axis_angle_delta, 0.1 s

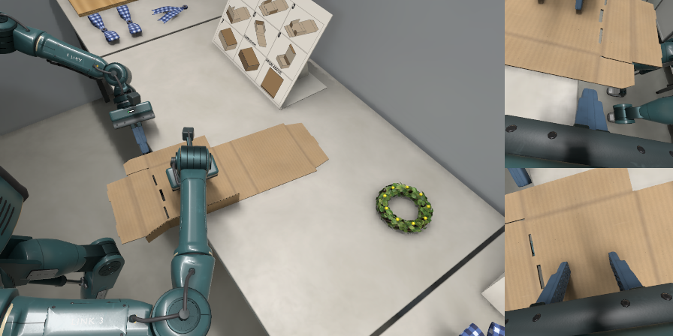R 478 -10 868, 6 43 -90, 99 -12 0, 60. L 414 169 851, -8 -70 -71, -99 12 0, 0. Base. Camera 338 -531 1616, 31 51 -80, 86 -52 1

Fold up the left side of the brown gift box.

right position: -0.2 -0.1 -0.7; rotation: -0.83 0.52 0.22 0.5; gripper: 6.0
left position: -0.1 -1.0 -0.7; gripper: 0.0
